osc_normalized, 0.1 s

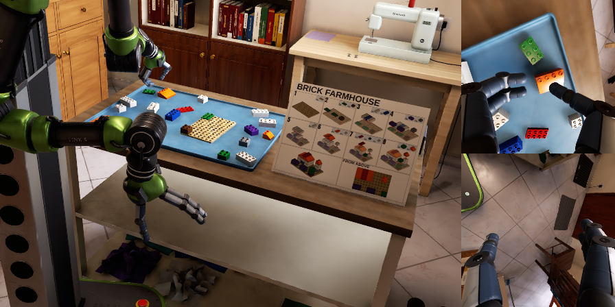R 307 -226 122, 52 -2 -86, 86 -3 52, 126, tips 0 -75 146, 12 74 147, -12 74 147. L 82 772 69, 0 28 -96, 74 65 19, 31, tips 0 25 129, 12 -24 130, -12 -24 131. Base. Camera 440 -1108 817, -1 87 -49, 100 5 7

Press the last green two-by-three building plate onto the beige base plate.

[0.000, 0.000, 0.000, 0.000, 0.000, 0.000, -1.00, 0.000, 0.000, 0.000, 0.000, 0.000, 0.000, 0.000, 0.000, 0.000, -0.053, 0.040, -0.024, -0.090, -0.038, 0.225, 0.50, 0.000, 0.000, 0.000, 0.000, 0.000, 0.000, 0.000, 0.000, 0.000, 0.000, 0.000, 0.000]
